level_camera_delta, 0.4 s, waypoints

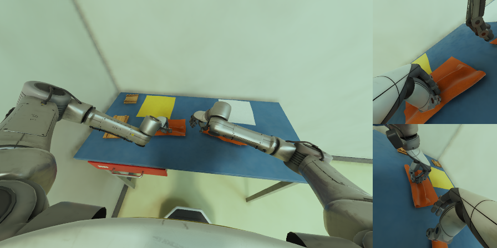R 63 581 451, 0 100 1, -67 -1 74, 40, tips 14 23 134, 25 79 135, 7 79 136, -11 79 131. L -134 639 477, 1 100 5, -10 5 -99, 1, tips 17 -43 133, 24 -60 134, 6 -61 134, -11 -59 131. Base. Head 6 50. Camera 796, 0 77 64, 100 0 0

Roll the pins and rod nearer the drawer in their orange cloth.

R500500500500500500501t500501500i500499500m500499500r500500500 L501501509500500500504t499502500i501498501m500500500r500501500 B500500500 E500500
